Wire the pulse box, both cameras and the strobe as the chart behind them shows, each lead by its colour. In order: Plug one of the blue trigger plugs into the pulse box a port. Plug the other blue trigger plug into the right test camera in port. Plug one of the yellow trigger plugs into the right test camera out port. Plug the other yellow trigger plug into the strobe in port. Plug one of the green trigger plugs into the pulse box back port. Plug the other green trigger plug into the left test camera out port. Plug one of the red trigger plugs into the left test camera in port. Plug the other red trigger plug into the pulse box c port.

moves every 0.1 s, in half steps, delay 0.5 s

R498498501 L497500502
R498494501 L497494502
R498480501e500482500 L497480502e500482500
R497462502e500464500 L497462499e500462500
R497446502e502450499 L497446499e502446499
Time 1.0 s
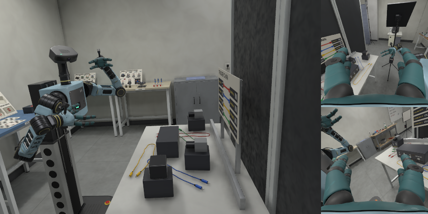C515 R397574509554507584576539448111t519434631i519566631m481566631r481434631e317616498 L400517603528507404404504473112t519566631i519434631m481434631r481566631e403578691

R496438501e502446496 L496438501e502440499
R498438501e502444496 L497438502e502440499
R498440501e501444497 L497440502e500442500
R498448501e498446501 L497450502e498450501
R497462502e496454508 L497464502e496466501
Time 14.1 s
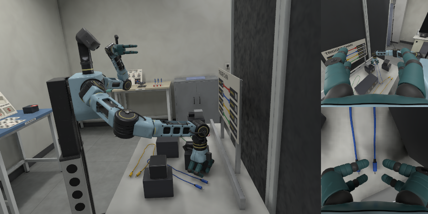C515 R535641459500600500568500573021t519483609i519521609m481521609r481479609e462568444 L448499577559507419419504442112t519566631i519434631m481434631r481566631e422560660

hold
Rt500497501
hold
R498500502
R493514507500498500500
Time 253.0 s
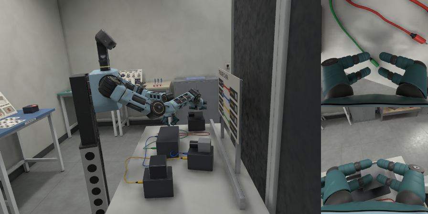C515 R560609623523560576596500471007t519488609i519512609m481512609r481488609e486583535 L506641622502600497406501465016t519516609i519484609m481485609r481516609e447583673

L505502505500446500500
L502500502
hold
hold
hold
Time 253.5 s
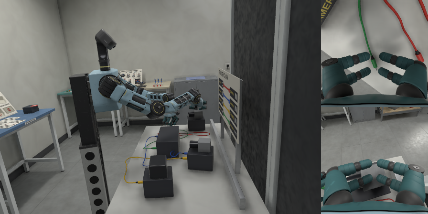C515 R560609623523560576596500471007t519488609i519512609m481512609r481488609e486583535 L508642624502600498434500425016t519516609i519484609m481485609r481516609e446585672

R496502499
R498508500
R498512498
R498514498
R496516498
R496520498
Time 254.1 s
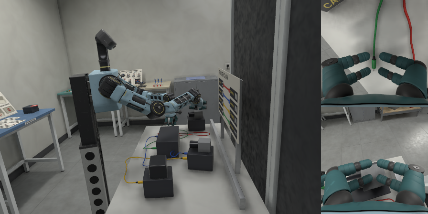C515 R560609623523560576596500471007t519488609i519512609m481512609r481488609e486583535 L509642625503600498453500411016t519516609i519484609m481485609r481516609e446586671

Rr500499501
Rm500500501
R499518496m500500502r500498502
hold
hold
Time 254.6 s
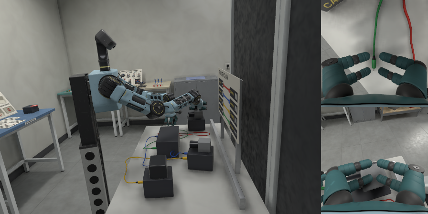C515 R560610623524560576596500471007t519488609i519512609m481512608r481489608e485583535 L509642625503600498453500412016t519516609i519484609m481485609r481516609e446586671

Rm500500503r500497503 L502512500500496500500
L502526502500492500500
R499516496 L502536502
R499514496m500501503r500497503 L500536500
L500530500
Rm500501503r500497503 L500522498
